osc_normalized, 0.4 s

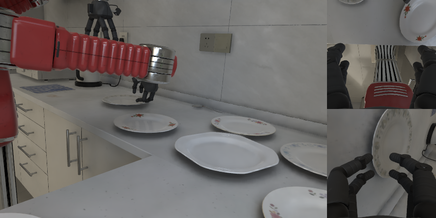R 676 73 888, 13 72 -68, 12 67 73, 29, tips 18 -23 147, 18 22 147, -18 22 147, -18 -22 147. L 467 66 1111, 0 0 -100, 0 -100 0, 126, tips 18 74 147, 18 -74 147, -18 -74 147, -18 74 147. Camera -78 -808 1120, 70 67 -24, 70 -71 5

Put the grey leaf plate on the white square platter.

[0.000, 0.055, -0.130, 0.000, 0.000, 0.000, 0.53, 0.000, 0.000, 0.000, 0.000, 0.000, 0.000, 0.000, 0.000, 0.000, 0.000, 0.000, 0.000, 0.000, 0.000, 0.000, 0.000, 0.000, 0.000, -1.00, 0.000, 0.000, 0.000, 0.000, 0.000, 0.000, 0.000, 0.000, 0.000, 0.000, 0.000, 0.000]
